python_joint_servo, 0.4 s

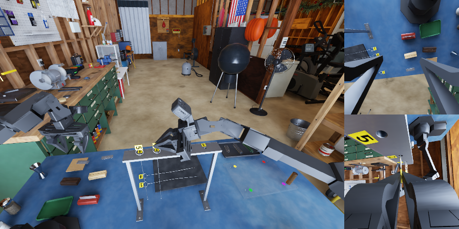R joints 64 9 70 36 44 -39, 236 77 387, 0 91 -41, -100 0 0, 0. L joints 21 -24 96 1 108 20, 262 388 315, 0 -2 -100, 3 100 -2, 66. Head 4 32. Camera -71 6 691, 85 6 -53, 7 -100 0
right.servo_j([1.117, 0.164, 1.215, 0.621, 0.764, -0.678])
right.gripper.move(0.000)
left.servo_j([0.365, -0.424, 1.679, 0.024, 1.878, 0.344])
left.gripper.move(0.066)
head.move(0.071, 0.557)

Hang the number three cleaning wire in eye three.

right.servo_j([1.117, 0.164, 1.192, 0.615, 0.769, -0.667])
